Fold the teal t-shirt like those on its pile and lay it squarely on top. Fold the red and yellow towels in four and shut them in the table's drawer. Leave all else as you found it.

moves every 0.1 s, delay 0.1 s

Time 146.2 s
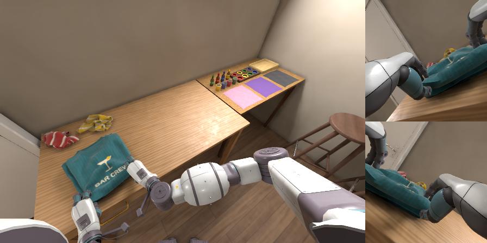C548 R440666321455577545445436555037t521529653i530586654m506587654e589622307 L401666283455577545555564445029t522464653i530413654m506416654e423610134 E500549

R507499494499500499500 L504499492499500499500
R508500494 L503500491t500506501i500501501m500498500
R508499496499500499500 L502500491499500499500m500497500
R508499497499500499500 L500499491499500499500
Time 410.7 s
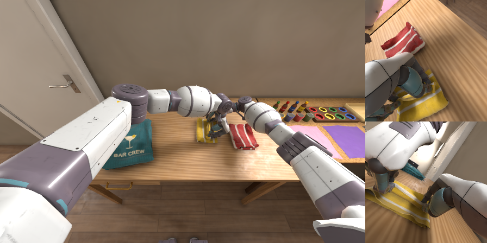C548 R551673414450587500414450506000t521548652i531567654m506565654e608606312 L548673378450587500413450505000t521459653i529440654m506443653e456575342 E500549

hold
hold
R500500501500500499500t503524490i498486493m500494496 L500501499500500499500t503474491i500515493m501503497
R501499502500500498500t502504497i499502498m500508499 L500500500500500498500t501492497i501495500m500487501
R501499502500500497500t501481501i499521501m500521501 L500500500500500497500t500513500i501477502m500470502
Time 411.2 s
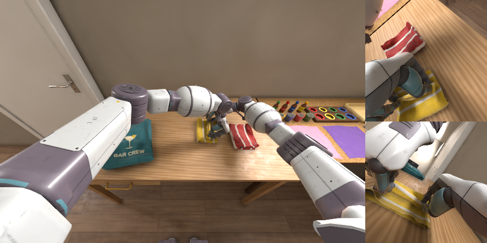C548 R551673414450587500413450506000t521548652i530567654m506565654e608605312 L548673378451587500413451505000t521458653i529440654m506442653e455575342 E500549

R501499502500500496500t501472501i500526501m500527501 L500500500500500496500t500522501i500471502m500465503
R500500501500500496500t500471502i500524501 L500501500500500496500t500524501i500475500m500475500
R500499500500500495500t500485501i500511500m500512500 L500500500500500495500t500513500i500483499
R500499500500500495500t500495500 L501499501500500495500t500504500i500492499m500497499
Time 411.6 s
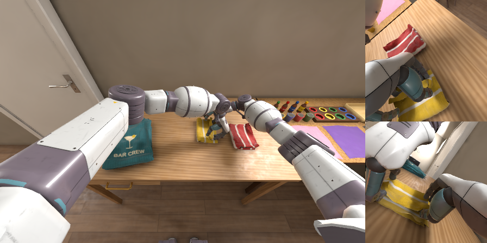C548 R551673414455589500411455507046t522525653i530592655m506590655e609604312 L549673378455589500411455505045t521475653i530413656m506407656e453576341 E500549

R501499500500500494500 L500499501500500494500
R500500501500500494500 L499500501499500493500
R499500501500500492500 L498501501499500492500
R497500501500500490500 L498501502500499490500
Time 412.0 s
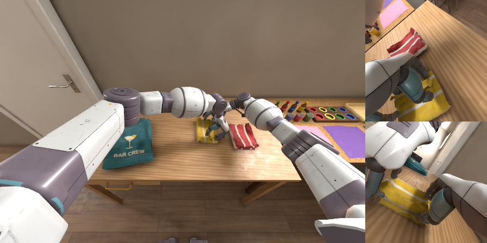C548 R552673415462593500408462507054t522521653i530595655m506595655e611603312 L549673378462593500408462506054t521480653i530405655m506405654e448578341 E500549

R498500501500500489500 L497502501500499489500
R498503501500500489500 L497503501500500489500
R498504501500500490500e505491505 L497504502500500490500
R498503502501500491500e504491505 L498504501500500491500
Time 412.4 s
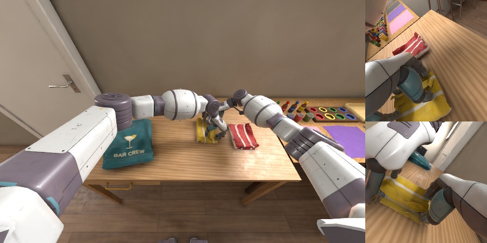C548 R551674415476597500403476507054t522521653i530595655m506595655e613600313 L549674379476597500403476505054t521480653i530405655m506404654e439582339 E500549

R498503501500500492500 L498504501500500491500
R498502501500500493500 L498502502500500492500
R498501501500500494500 L497503501500500494500
R498504499500500496500 L499503500500500496500
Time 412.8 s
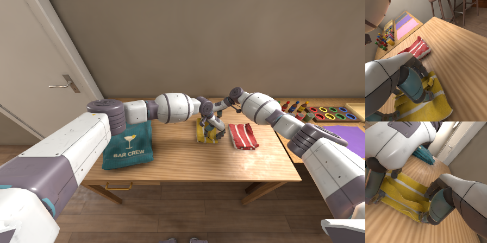C548 R551674415488599500401488507054t522521653i530595655m506595655e614596315 L548675379488599500401488505054t521480653i530405655m506404654e432587336 E500549

hold
L501500500
R501500500
hold
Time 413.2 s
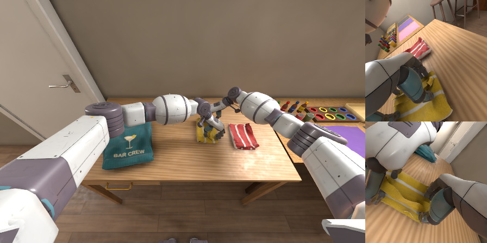C548 R551675415491600500401491507054t522521653i530595655m506595655e614596315 L548675379492600500400492505054t521480653i530405655m506404654e431589335 E500549

hold
R502500500t500505500i500496500m500496500 L502500500t500495500i500504500m500503500e503497502
R505500500i500498500m500498500 L505500500i500505500m500505500
R508500500t500514499i500492499m500495499 L508500500t500494500i500503500m500501500
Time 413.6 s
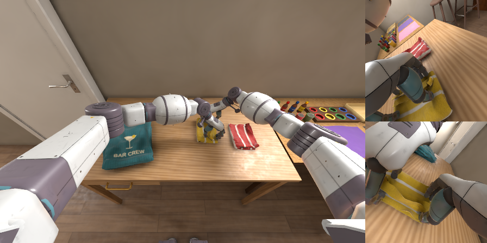C548 R551675415491600500401491507053t522521653i530595655m506594655e614596315 L549676379492600500400492505053t521479653i530406655m506405654e431588335 E500549

R509501500500500499500t500502500i500498500m500498500 L509501499t501484497i500509498m500504499
R510501499t500505499i500495499m500496499 L510501499500500499500t502476495i500514497m500507498
R511500499t500495500i500501500m500499500 L511500499t501483497i500511498
R512500499 L512500499t500495500i500504500m500504500
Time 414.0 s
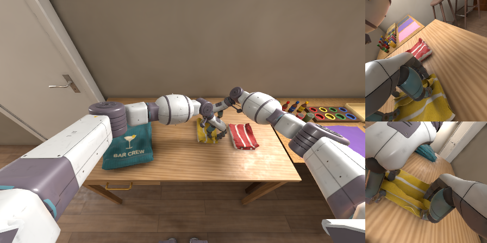C548 R554675415492600500401492507040t522529653i530589654m506590654e615595315 L552676379492600500400492505028t522463651i530416653m506411654e434589335 E500549

R512500500500500499500 L513500499t499504502i500499501m500502501
R513501500m500501500 L512501499t499506502i500498501
R513500499 L512501499m500502501
R512500499 L512500499500500499500t499510502i500495502m500500501
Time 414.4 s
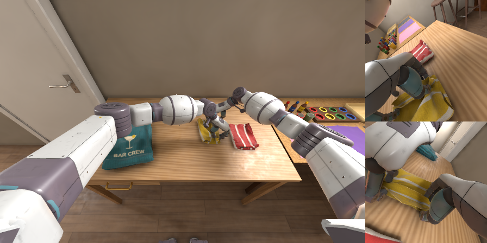C548 R559675415493600500400493507044t522526653i530590654m506590654e617595314 L557676379492600500400492505021t522459652i530420653m506415654e438589335 E500549

R511500499 L512499499t500512501i500492501m500496500
R508501500 L508500500t500512501i500491501m500494500e508497502
R504501500 L504500500e505497502
hold
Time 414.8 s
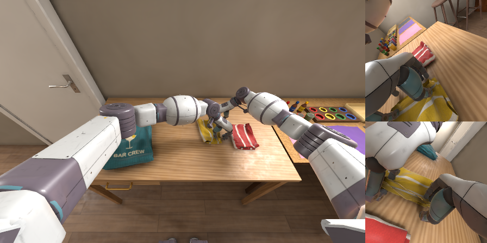C548 R564675414493600500400493507044t522526653i530590654m506590654e618595313 L561676378493600500400493505035t521469653i530414655m506414654e442590336 E500549

hold
hold
R500499500
R500500500
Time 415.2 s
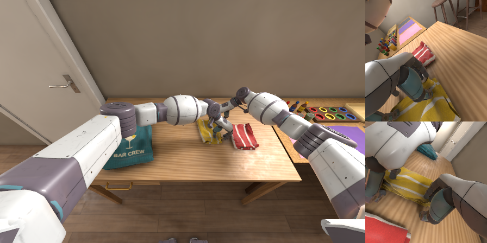C548 R564676414493600500400493507044t522526653i530590654m506590654e618595313 L562676378493600500400493505044t521474653i530410655m506410654e443589336 E500549

hold
R503500500 L499497500
R510496500 L498489500
R514492500 L497481500
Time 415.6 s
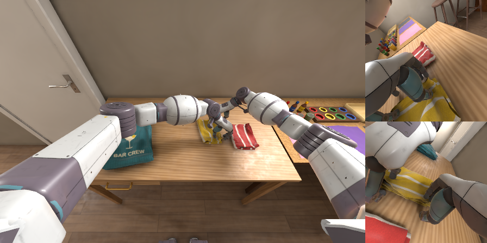C548 R565676414493600500400493507044t522526653i530590654m506590654e618595313 L562676378493600500400493505044t521474653i530410655m506410654e442589336 E500549

R513488500 L496477499500499500500
R511484500500500499500 L494474498500498499500
R508477500500500498500 L491470497500497498500e479485504
R506471501500500498500 L489469494500496497500e475483503
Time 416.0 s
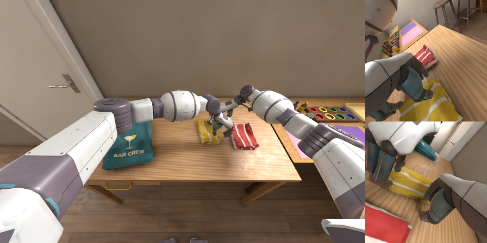C548 R569672414493600500400493507044t522526653i530590654m506590654e621593312 L560668378493600500400493504044t521474653i530410655m506410654e438585337 E500549

R506469500499500498500 L486470493500494498500
R507470499499500498500 L484473490499492498500
R507471498500500498500 L482474489499491498500
R508471497500500498500e515484497 L479476488499491499500
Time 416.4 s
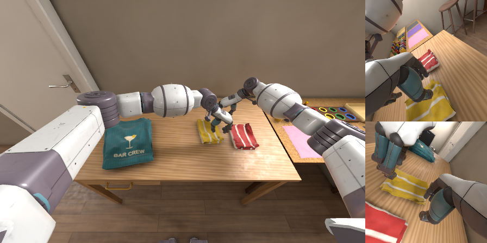C548 R572659415497600500400497507044t522526653i530590654m506590654e626587312 L555655375497600500400497495044t521474653i530410655m506410654e427579338 E500549

R508472495 L478477488500491499500
R508475494 L477481486500492499500
R507477494500500499500 L478483487500492499500
R507480495 L479486488499493499500e474491493
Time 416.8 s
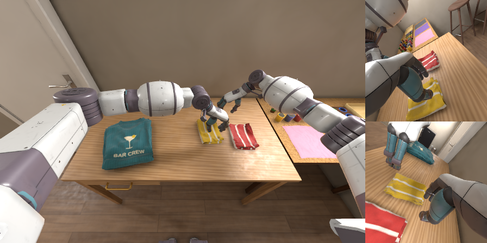C548 R576649413499600500400499507044t522526653i530590654m506590654e632581309 L547646371499600500401499484044t521474653i530410655m506410654e413574336 E500549

R506483495 L481490489499494499500
R504488496 L486494492
L494498495500498500500
L499500499
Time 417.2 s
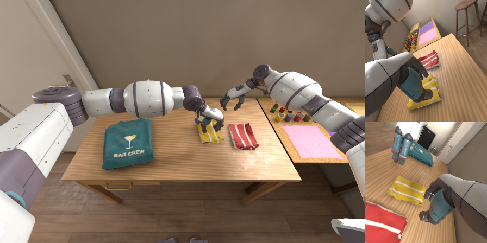C548 R578641411500600501400500507044t522526653i530590654m506590654e636578307 L539641366500600500403500475044t521474653i530410655m506410654e404572333 E500549

hold
hold
R500499500
R500499500
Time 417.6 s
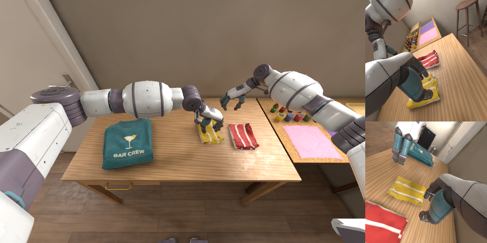C548 R578641410499600500400499507044t522526653i530590654m506590654e636578307 L538641365500600500404500474044t521474653i530410655m506410654e403572333 E500549

R500499500
hold
R500500500
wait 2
B497499504
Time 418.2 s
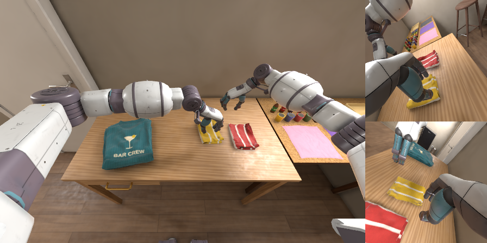C548 R578640410499600500400499507044t522526653i530590654m506590654e636578307 L538641365500600500404500474044t521474653i530410655m506410654e403572333 E500549

B489496515
B478491532
R500498497500500499500 B466486548
B456482561
